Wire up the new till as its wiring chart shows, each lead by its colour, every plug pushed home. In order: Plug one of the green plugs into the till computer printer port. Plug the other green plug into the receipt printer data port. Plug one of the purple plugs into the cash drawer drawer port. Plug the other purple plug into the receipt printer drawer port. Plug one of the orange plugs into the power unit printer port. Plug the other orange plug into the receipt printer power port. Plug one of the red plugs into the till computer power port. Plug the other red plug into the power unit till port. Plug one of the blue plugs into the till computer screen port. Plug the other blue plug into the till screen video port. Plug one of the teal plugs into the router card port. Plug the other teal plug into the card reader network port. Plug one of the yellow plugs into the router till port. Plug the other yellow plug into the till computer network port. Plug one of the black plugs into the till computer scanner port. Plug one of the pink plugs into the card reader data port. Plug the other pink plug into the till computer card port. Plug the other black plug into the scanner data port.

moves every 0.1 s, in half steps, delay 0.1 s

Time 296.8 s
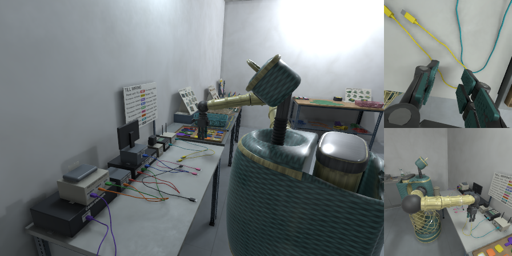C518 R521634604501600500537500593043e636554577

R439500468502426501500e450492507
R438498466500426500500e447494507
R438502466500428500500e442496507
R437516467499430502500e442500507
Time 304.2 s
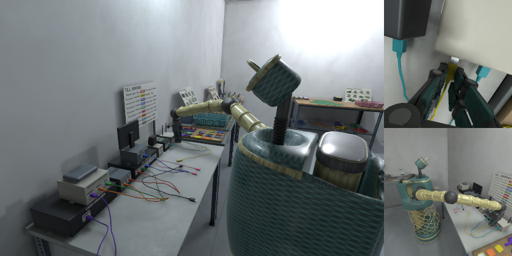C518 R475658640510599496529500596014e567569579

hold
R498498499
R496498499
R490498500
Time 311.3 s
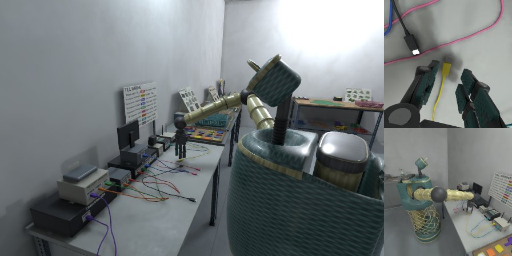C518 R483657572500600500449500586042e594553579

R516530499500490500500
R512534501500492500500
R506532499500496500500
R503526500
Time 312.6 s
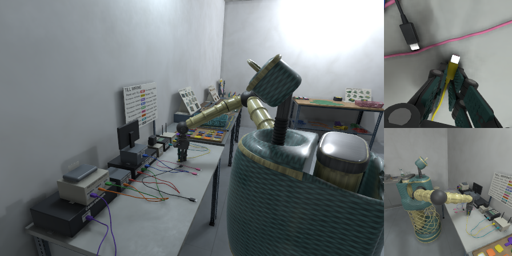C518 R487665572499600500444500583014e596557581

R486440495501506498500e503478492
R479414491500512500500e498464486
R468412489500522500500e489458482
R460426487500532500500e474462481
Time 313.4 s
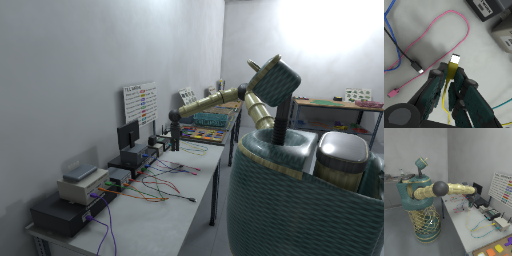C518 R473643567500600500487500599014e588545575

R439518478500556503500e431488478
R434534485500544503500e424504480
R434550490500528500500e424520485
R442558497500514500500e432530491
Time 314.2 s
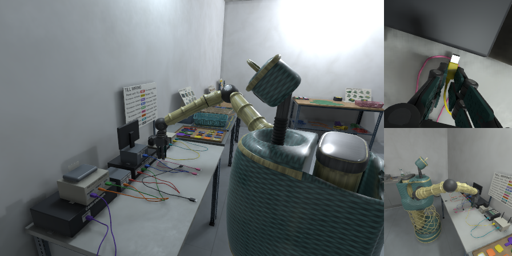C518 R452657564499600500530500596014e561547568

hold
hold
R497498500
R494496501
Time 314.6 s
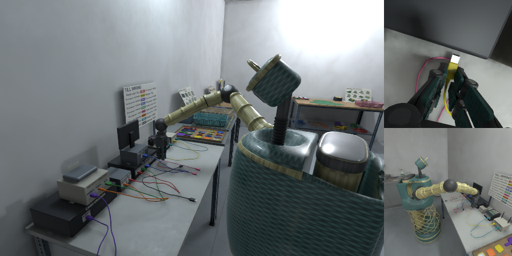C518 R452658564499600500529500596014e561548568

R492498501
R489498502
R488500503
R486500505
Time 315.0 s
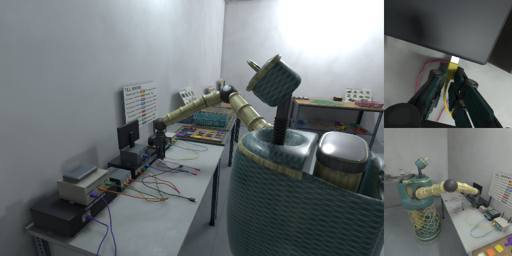C518 R449657564499600500529500596014e560548568

R485500504
R484498505502502501500
R485498504
R484498505
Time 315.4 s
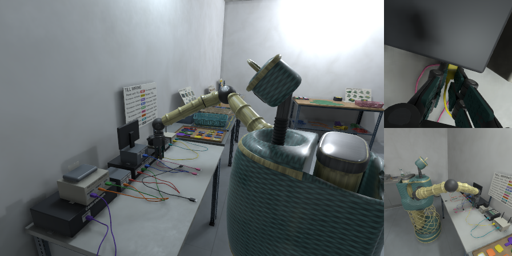C518 R448658565500600500529500596014e557549567

R485498504
hold
R492498501
R498498499
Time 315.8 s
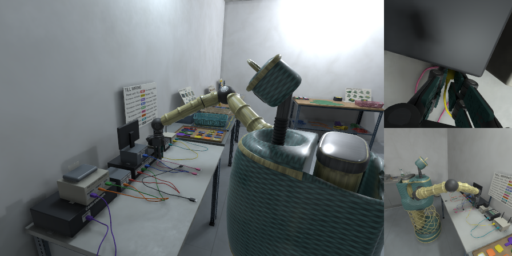C518 R446658565500600500530500595014e556549567

R501498498
R504498498
hold
R506496499
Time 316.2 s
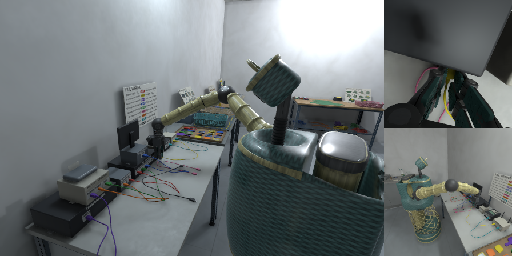C518 R446658565499600500530500595014e556549567

hold
hold
R504496498501500498514
Re503502502
hold
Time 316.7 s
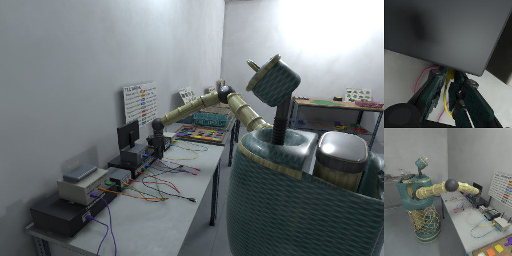C518 R447658565499600501529500596020e556549567

R503500500
R503492500
R506476495
R518452489499506502505
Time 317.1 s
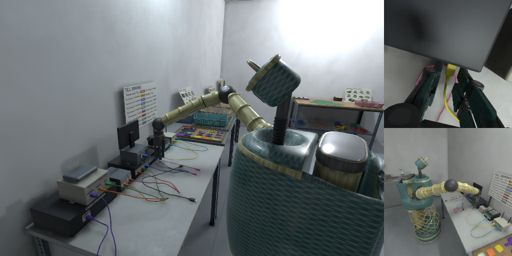C518 R448656565499600501530500596028e558549567

R536428482499516502500e548454496
R550410477500524500510e562442492
R556408472502534501500e566436485
R556420469502546501503e563434480
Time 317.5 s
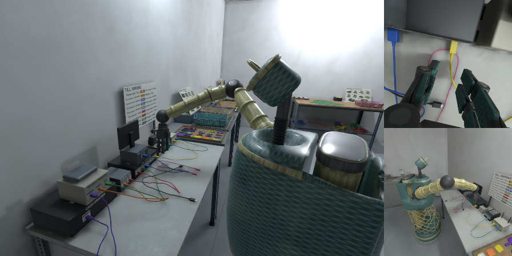C518 R456640561498600501542500591041e567539566

R553438470502560501500e551436473
R543460473502570501500e534440468
R534482478502574501500e517448465
R526496482502574501500e503452462
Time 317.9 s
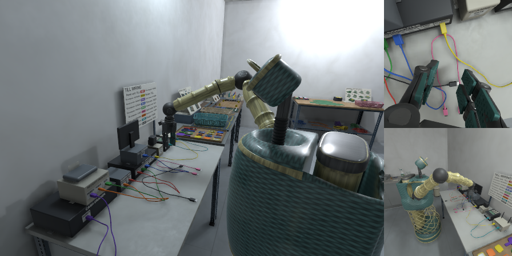C518 R466629555497600504578500562045e578525561

R524500481502572501500e496454459
R523498480503572500500e494454455
R523498480503572500500e489454452
R523506480503572500500e486456449
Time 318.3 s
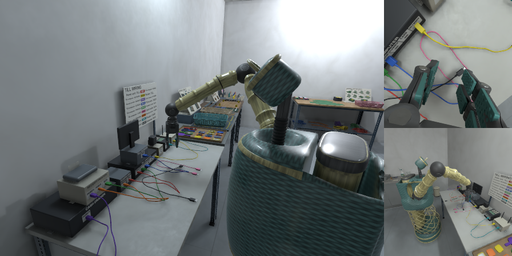C518 R472629551499600507599500512045e579515552

R527518478503572500500e480460450
R531540476503564500500e473470457
R534566475503548500500e466484469
R533584480503532500500e459500481
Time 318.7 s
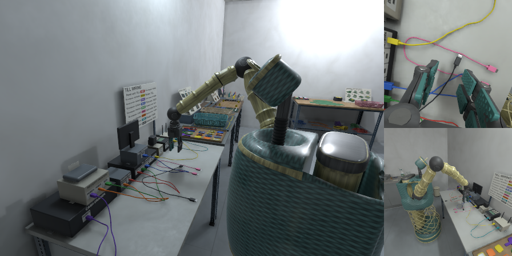C518 R478635546503600508593500463045e574507541

R526590485501522498500e454512491
R518578489500514500500e457516497
R509558492500506500500e466516502
R504532498
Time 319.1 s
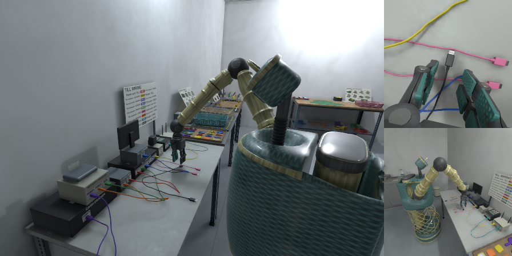C518 R483653543505600508586500449045e565508539

R501512498
hold
hold
hold
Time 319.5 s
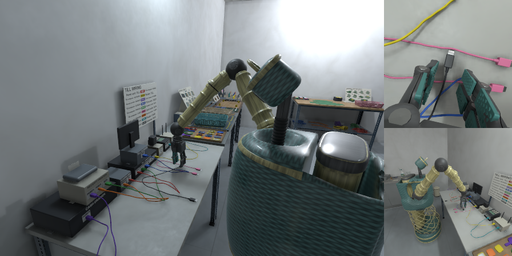C518 R483656543505600508586500449045e562510539

R500506503492498504492
R499512504486496509481
R501522508480494513500
R501528508479492511500
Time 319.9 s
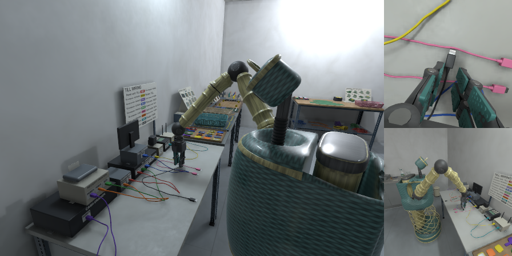C518 R483658544501600502587500451026e566512544

R499530504485496506500e527546553
R499526502e503526525
R501514498
R501502498
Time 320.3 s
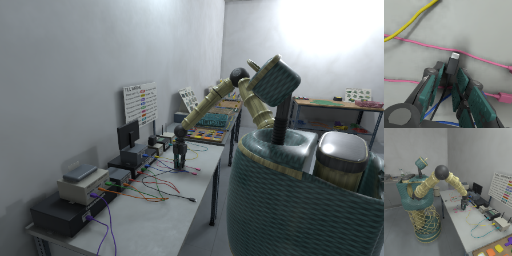C518 R483664545497600493588499453026e571521555

hold
R500500500500500500474
hold
hold
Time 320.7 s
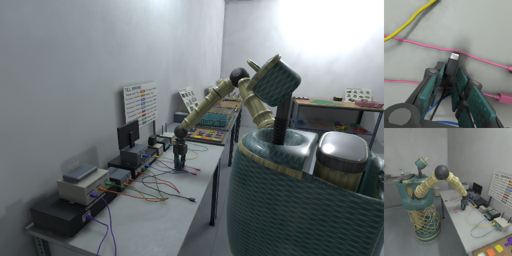C518 R483664545497600493588499453017e571521555

R498500499
hold
hold
hold
R488498503
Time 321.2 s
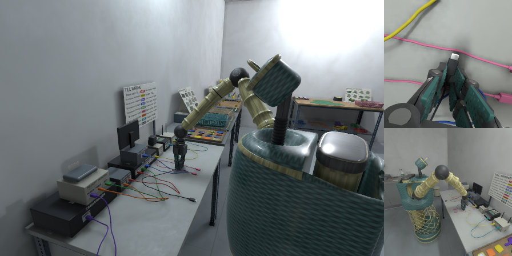C518 R483664545497600493588500453016e571521555

R475498506
R466498509
R463500512
R466500512e484514505
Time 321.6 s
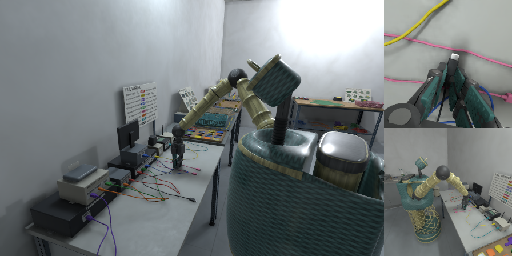C518 R479663546497600493588499453016e568523555

R471500508502500501514
R484500505
R493498500
hold
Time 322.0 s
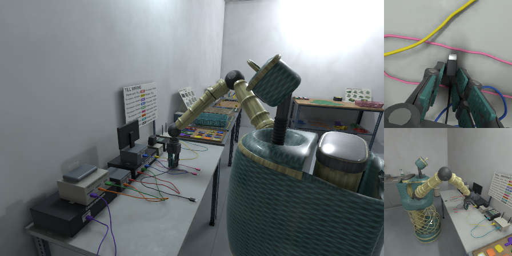C518 R473664548497600493588500453031e564525555

R501498498500498500504
R500490500503500500500
R498478499507500498504
R498472496508500496500
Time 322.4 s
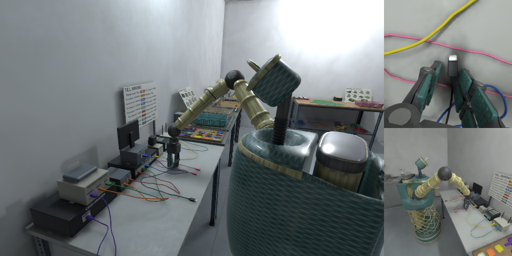C518 R473663548497600494588500453034e564524554

R501476496508500496500
R501486498
R500494500501500498500
hold
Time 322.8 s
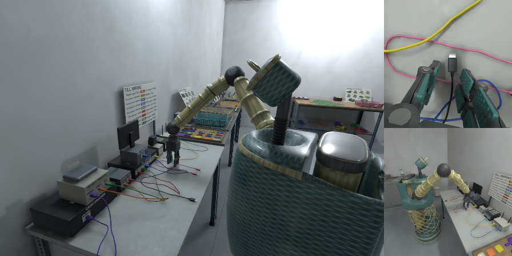C518 R473658547499600499589500453038e563519549

hold
Re500504503
R500500497
R500502497500494500496
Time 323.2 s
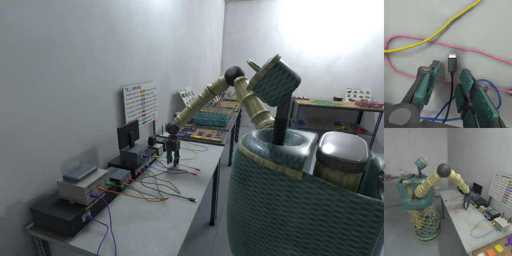C518 R473658547500600499589500453038e563519550

R502506494500484500500
R506512492500472500491e507514518
R508518489500460500500e509522524
R507524490500464500500e506522522
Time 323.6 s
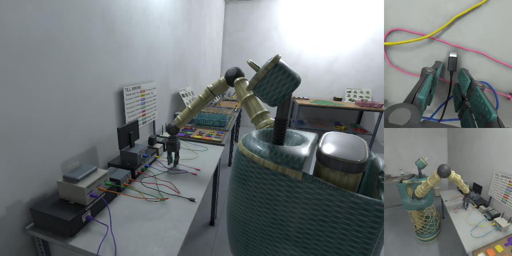C518 R473659546500600499593500464027e563521551

R505528494500480500500
R502522497500494500473
hold
hold
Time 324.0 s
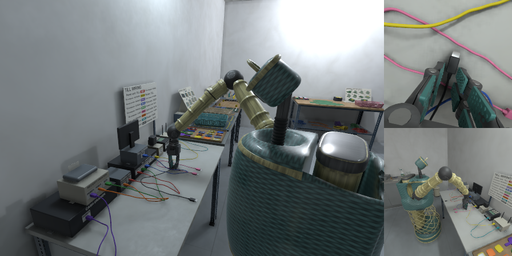C518 R474665545500600499598500481017e563525554

hold
hold
hold
R500486500
R500466500500498500500
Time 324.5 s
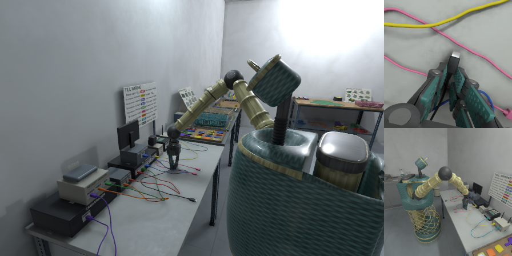C518 R474665545499600499598500481016e563525554

R494434498500494500500e531478496
R488412496501488498500e536474492
R482400497503482500500e534472488
R480400497504474498500e528474489
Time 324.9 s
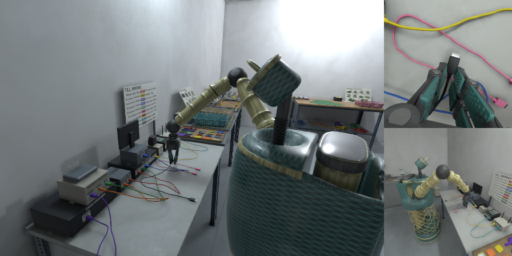C518 R473652545500600499599500485016e569520553

R475406496506462499500e522480491
R474422495507450500500e515490496
R472450494509440502500e506502502
R473476492509434502500e498510509
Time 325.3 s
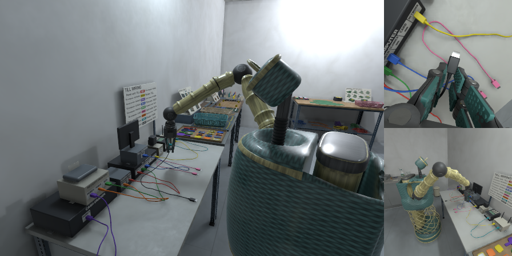C518 R468632544499600503599500513016e574516551

R474494491510432503500e496518515
R474498491509432504500e500520520
R476502492508432506500e503524522
R472508491507432508500e502530527
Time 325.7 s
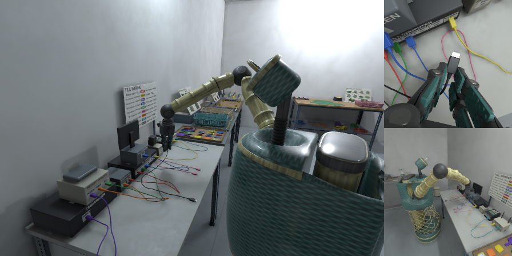C518 R463629542494599509580500560016e574519554

R466530492507436508500e491540528
R462556494505444506500e475548529
R461578498502458507500e463552525
R464588501501474506500e457550520
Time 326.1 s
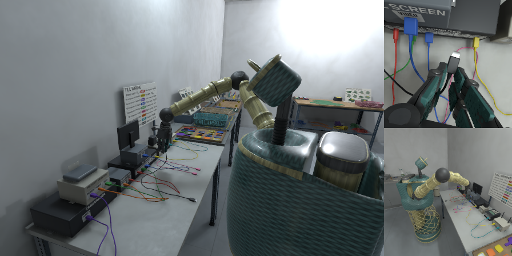C518 R456635541485599508544499590016e571527560

R469588501500486503500e452548514
R470580503500490503500e454542508
R476562505e465532503
R485540504e476522502
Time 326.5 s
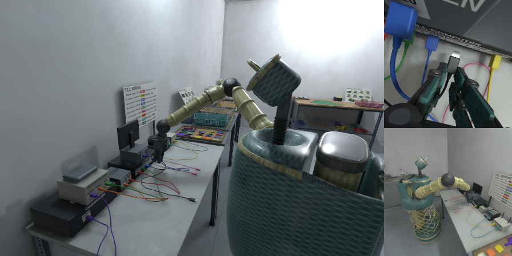C518 R448653542482598506530499595016e561538563

R492518501
hold
hold
hold
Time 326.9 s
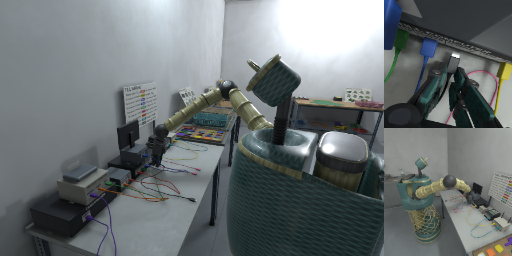C518 R446659542481598506530500596016e558541563

R497500500
R493500502
R492500504
R492500504
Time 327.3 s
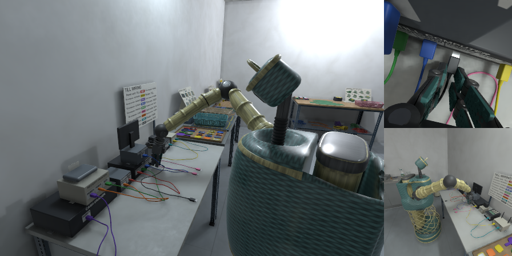C518 R445659542481598506530500595016e557541563

R491500506
R489500504
R486500505
R485500506
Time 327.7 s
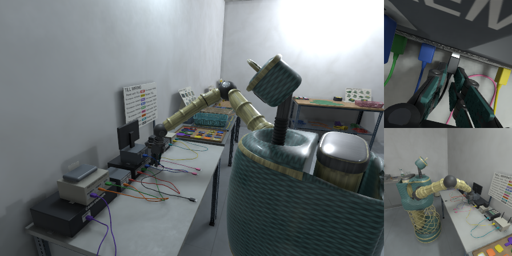C518 R444659543481598506529500596016e556542563

R484500505
R481502506
hold
hold
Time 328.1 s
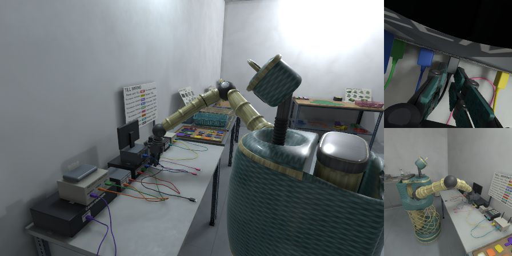C518 R442659543482598506530500595016e555542563

R493502502
R496502502
R499502502
R500500500
R501500498
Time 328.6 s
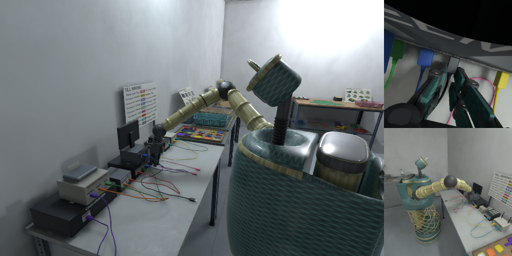C518 R442659543481598506530500595016e555542562

R502500501
hold
hold
R503500500500500500514
hold
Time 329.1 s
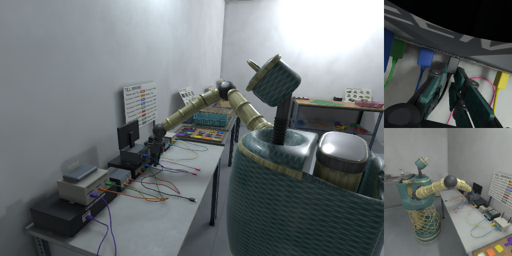C518 R442659543481598506529500596016e555542563

R500500500
hold
R502492497e504498501
R508476496e513492502
